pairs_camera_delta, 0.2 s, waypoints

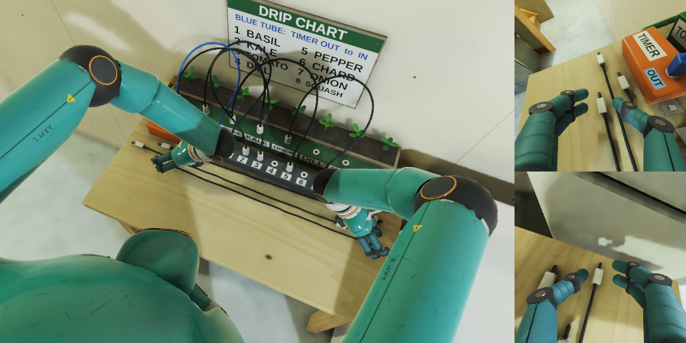R 298 170 837, 62 60 50, -10 70 -71, 34, tips 0 -26 145, 12 25 146, -12 26 146. L -244 -39 928, -69 9 72, 59 -52 62, 34, tips 0 26 145, 12 -25 147, -12 -25 147. Base. Camera 1567, 3 -48 -88

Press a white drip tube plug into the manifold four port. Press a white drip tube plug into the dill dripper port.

R: position x=-1 y=+4 z=+9 rotation rx=-0.4 ry=-0.5 rz=-0.3 grip=-8 thumb thumb_x=+0 thumb_y=+4 thumb_z=+0 index index_x=+0 index_y=-5 index_z=+0 middle middle_x=+0 middle_y=-4 middle_z=+0 | L: position x=-2 y=+10 z=+8 rotation rx=+0.0 ry=+0.1 rz=+0.2 grip=-10 thumb thumb_x=+0 thumb_y=-5 thumb_z=+0 index index_x=+0 index_y=+5 index_z=+0 middle middle_x=+0 middle_y=+5 middle_z=+0 | base forward=+0 left=+0 turn_left=+0.0
